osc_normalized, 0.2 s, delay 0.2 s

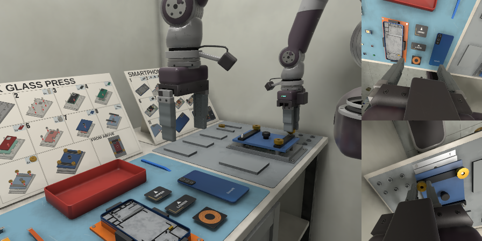R 318 -158 74, -6 1 -100, 13 99 0, 25. L 369 307 175, 1 0 -100, 2 -100 0, 88. Base. Camera 38 686 322, 65 -72 -25, -75 -66 -4

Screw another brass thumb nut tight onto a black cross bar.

[0.000, 0.002, -0.001, 0.000, 0.000, 0.000, 0.65, 0.000, 0.000, 0.000, 0.000, 0.000, 0.000, -0.88, 0.000, 0.000, 0.000]
